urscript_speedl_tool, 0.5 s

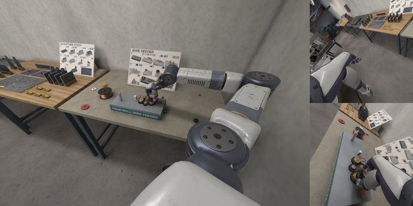R -20 419 544, -3 100 3, -76 -4 64, 10, tips 14 29 124, 16 64 126, 7 45 62, -10 43 56, -22 42 51. L -591 -67 -114, 0 100 0, 81 0 -58, 96, tips 15 12 123, 21 -106 124, 4 -106 125, -13 -107 122, -28 -104 102. Base. Head -55 40. Camera 507, 0 64 77, 100 0 0

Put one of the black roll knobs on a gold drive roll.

speedl(in_tool([0.000, 0.000, 0.000, 0.00, 0.01, 0.02]), a=5) # right
rq_move(208) # right
set_thumb([-0.006, -0.043, 0.010]) # right
set_index([-0.005, 0.049, 0.012]) # right
set_middle([0.000, -0.001, 0.002]) # right
set_ring([0.000, 0.000, 0.000]) # right
set_little([0.000, 0.000, 0.000]) # right
speedl(in_tool([0.000, 0.000, 0.000, 0.00, 0.00, 0.00]), a=5) # left
rq_move(0) # left
set_thumb([0.000, 0.000, 0.000]) # left
set_index([0.000, 0.000, 0.000]) # left
set_middle([0.000, 0.000, 0.000]) # left
set_ring([0.000, 0.000, 0.000]) # left
set_little([0.000, 0.000, 0.000]) # left
set_base([0.000, 0.000, 0.000])
set_head([0.00, 0.00])
